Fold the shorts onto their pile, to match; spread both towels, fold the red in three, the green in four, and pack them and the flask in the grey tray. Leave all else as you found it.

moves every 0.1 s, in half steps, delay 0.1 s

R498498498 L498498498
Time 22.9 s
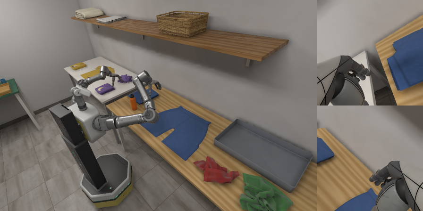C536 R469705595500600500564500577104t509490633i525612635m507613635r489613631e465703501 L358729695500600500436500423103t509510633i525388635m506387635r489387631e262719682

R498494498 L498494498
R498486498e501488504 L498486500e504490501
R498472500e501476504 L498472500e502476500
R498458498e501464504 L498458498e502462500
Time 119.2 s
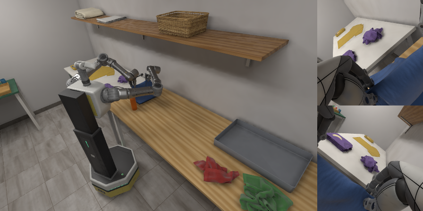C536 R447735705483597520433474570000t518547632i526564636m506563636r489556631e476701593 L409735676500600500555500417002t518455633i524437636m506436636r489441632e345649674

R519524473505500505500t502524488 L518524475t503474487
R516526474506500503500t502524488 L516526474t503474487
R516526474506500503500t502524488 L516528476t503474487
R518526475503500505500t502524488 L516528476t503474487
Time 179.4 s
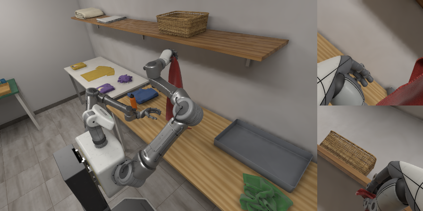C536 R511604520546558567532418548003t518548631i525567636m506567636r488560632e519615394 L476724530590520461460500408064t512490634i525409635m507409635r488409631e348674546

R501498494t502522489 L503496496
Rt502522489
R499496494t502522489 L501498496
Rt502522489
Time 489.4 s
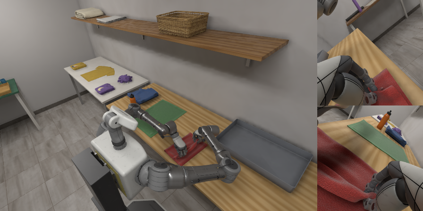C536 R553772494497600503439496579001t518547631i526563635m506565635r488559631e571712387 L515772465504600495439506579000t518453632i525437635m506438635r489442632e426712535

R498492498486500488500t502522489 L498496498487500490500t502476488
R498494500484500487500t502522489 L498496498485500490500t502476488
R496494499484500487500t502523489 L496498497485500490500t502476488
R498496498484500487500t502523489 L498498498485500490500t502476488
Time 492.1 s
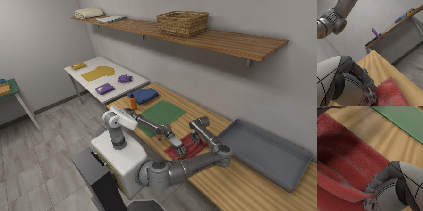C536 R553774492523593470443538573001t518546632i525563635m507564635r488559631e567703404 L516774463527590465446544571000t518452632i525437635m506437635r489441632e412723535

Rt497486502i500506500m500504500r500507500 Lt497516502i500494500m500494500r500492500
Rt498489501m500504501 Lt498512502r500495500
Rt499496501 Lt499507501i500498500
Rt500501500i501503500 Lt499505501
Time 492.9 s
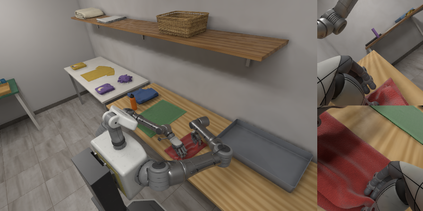C536 R553774492523593470443538573025t515530634i525571635m507571636r488571631e567703404 L516774463527590465446544571025t515470634i525429635m506429635r488428632e412723535

R500498498502500500500t500498500i500506500m499505500r500503500 L500500498502500500500t498511501i500496500m500496500r500496500
R501496496506500503500t499496500i500508500m499507500r500504500 L501498496506500503500
R501494494509500508500 L501494494509500508500t498511500m500496500
R503492494513500510500t499494500i500508500m500508500r500505500 L501492494513500510500t498513500i500496500m500496500r500496500
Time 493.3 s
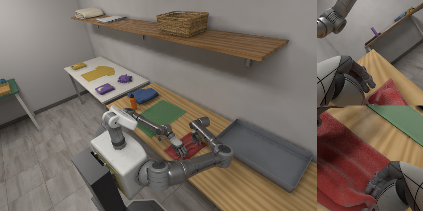C536 R553773492521594472443535574032t515528634i525577635m506576635r488575631e568703403 L516773463526591467445542572032t515474634i525425635m506425635r488424632e413722535

R503488494515500510500t499497500m500505501r500503500 L501488494515500510500e530472505
R503484494515500510500t499494499i500507500m500507500r500505500 L501484494515500510500t498511500i500494500m500494500r500494500e532468505
R501478496516500513500t499497499i500502500m501501500 L501478496516500511500t499507500i500496500m500496500
R500470498516500513500t499494500i500501500m501502500r500506500 L501472496516500511500t499505499i500494500m500494500r500494500
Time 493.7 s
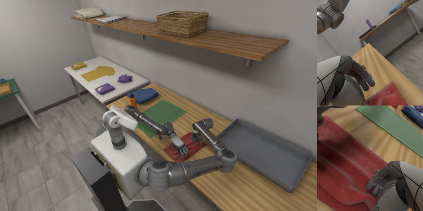C536 R554771491514597482441523577046t514522634i525585635m506584635r488580631e570704397 L516771462518595476442530576050t512487634i525420635m506420635r488419632e418717536

R498462498516500513500 L498460498516500513500t500498500
R496454499514500512500t499494500i500503500m500504500r500506500 L496452499514500512500t500498500i500494500m500494500r500495500
R493444505514500512500t499497500i500502500m500502500r500503500 L493442503514500512500r500496500
R491438509515500510500t499494500i500505500m500505500r500505500e506484487 L491438509516500511500t500501500i500495500m500495500r500495500
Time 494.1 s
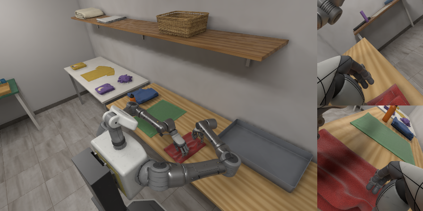C536 R553763492505600493439509579053t513516634i525586635m507586635r488586631e572704391 L515763463510599487440516578057t512487634i525414635m507414635r488414632e423709537

R486432514515500510500t500498500i500501500m500501500r500502500e505482493 L486432512515500510500
R483428518511500508500t499495500i500504500m500504500r500505500e503478505 L481428517511500508500t499504500i500496500m500495500r500495500
R483442516507500505500t499496500i500504500m500504500r500504500e501484508 L483442516507500505500i500497500m500497500
R489468508e499492508 L491468509
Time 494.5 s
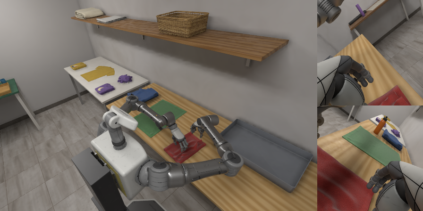C536 R550749495499600502439498579061t512512634i525589635m507590635r488590631e573700389 L513750466504600497439505579064t512489634i525409635m507408635r488408632e426696539

Re499496508 L496492501500502502500
hold
hold
hold
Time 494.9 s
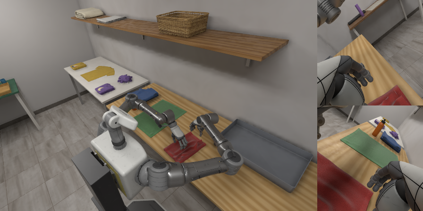C536 R550748496498600502439497579066t512510634i525592635m507592635r488593631e574698389 L512748467502600497440504580067t512491634i525408635m507408635r488407632e425692540

B500503500
B500510500
B500521499
B499532498
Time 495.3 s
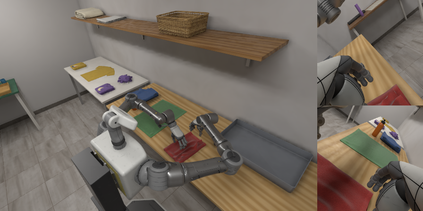C536 R549748497498600503439496579067t512510634i525592635m507592635r488593631e573698390 L511748468502600497440504580067t512491634i525408635m507408635r488407632e424692541

B499543498
B499552498
R496498499500500500500 L496498499 B499560497
R498500500 B499565497
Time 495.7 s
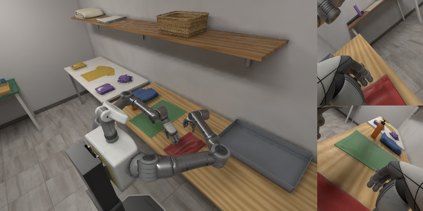C536 R535747510498600502439497579067t512510634i525592635m507592635r488593631e561698401 L497748481502600497440504580067t512491634i525408635m507408635r488407632e413692552

B499569497
B499571497
B499571496
B499569497
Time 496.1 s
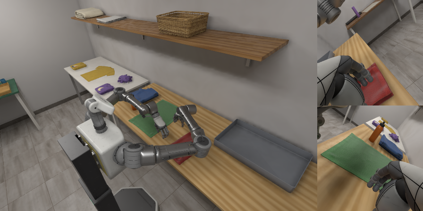C536 R516748528498600503440497580067t512510634i525592635m507592635r488593631e541699419 L478748500502600497441504581067t512491634i525408635m507408635r488407632e395692571

B499565497
B499559498
B499552498
B499543498
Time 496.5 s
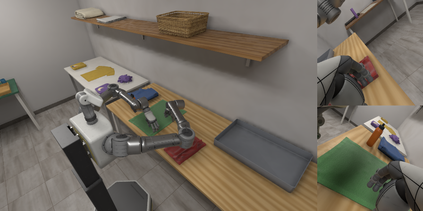C536 R498748546498600502441497581067t512510634i525592635m507592635r488593631e522699436 L460748518503600496442504581067t512491634i525408635m507408635r488407632e377692590

B499533498
B500522499
B500511500
hold
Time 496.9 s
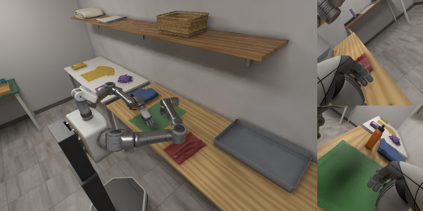C536 R490748554498600502441497581067t512510634i525592635m507592635r488593631e511699446 L451748526503600496442504581067t512491634i525408635m507408635r488407632e368692601

hold
hold
hold
hold
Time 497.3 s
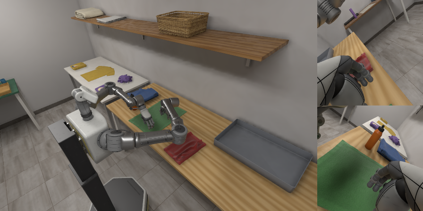C536 R490748554498600503441497581067t512510634i525592635m507592635r488593631e511699446 L452748526502600497442504581067t512491634i525408635m507408635r488407632e367692601

R501496506500506500500t500499500i500501500m500501500r500501500 L493494515500492500500i500499500m500499500
R508494513500512500500r500502500 L491490531500484500500t500501500r500499500
R513490522500518500500t500498500i500501500 L487486553500476500500i500499500m500498500
R514490529502522500500i500502500m500502500 L485484566500470498500t500501500i500499500
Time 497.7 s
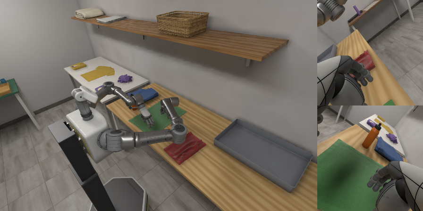C536 R491747556498600502446497584068t512509634i525593635m507593635r488594631e511698447 L450746530502600497436504577068t512491634i525407635m507407635r488406632e364691602

R515490531502526498500r501501500 L486484575500466498500t500502500i500498500r500498500
R513492531500528498500t500499500r501501500 L486486575500464500500m500499500
R512492528500526498500t500498500i500501500m500501500r500502500 L486488573500464500500t500502500i500498500m500498500
R510494526502526500500i500502500m500502500 L489492571500464500500
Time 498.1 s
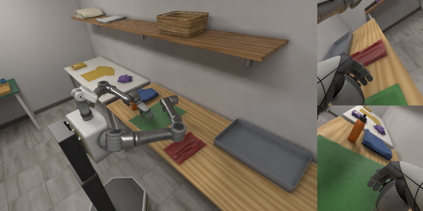C536 R494746563498600503462497592071t512508634i525595635m507595635r489595631e510698450 L448744546504600497419505559071t511493634i525405635m507405635r488404632e351690605

R510494524502526500500t500498500r500502500 L491494569500464500500t500502500i500498500r500498500
R509496522502526498500 L493494570500464500500m500499500
R505498519502526498500t500498500i500501500m500501500r500502500 L493496570502466498500t500502500m500499500
R501498516502526500500i500502500m500502500 L493496568502466498500i500499500
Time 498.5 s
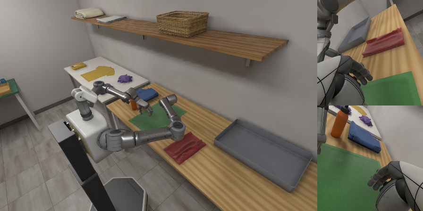C536 R497745568499600504480496598074t511506634i525596635m507596635r489597631e509698453 L446742561505600498407505537075t511494634i525403635m507404635r488403632e341689606

R500498514502526500500t500498500 L496498564500464500500t500502500i500499500m500498500r500498500
R498498512500528498500i500502500r500501500 L498498564500464500500
R494500509500528498500t500498500m500501500r500502500 L498500562500466500500t500502500i500498500m500498500
R492500509500530500500t500498500i500502500m500502500 L500500563502466500500
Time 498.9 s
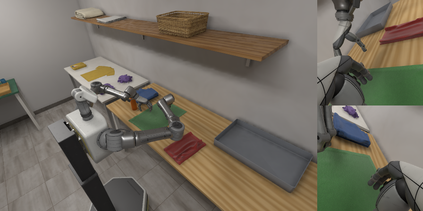C536 R497745571500600504499496600078t511504634i525599635m507598635r489599631e508700455 L446742575505600499401505512078t511496634i525402635m507402635r488401632e334690606

R491506509500532500500 L500508563502464500500t500502500i500498500m500498500r500498500
R491512507500534500500t500498500m500502500r500502500e489516518 L502514563502464500500e498512500
R489520504500534500500i500501500 L504520561500464500500i500498500m500498500
R489522504500534500500t500498500i500502500m499502500r500502500 L505526559500464502500t500501500r501499500
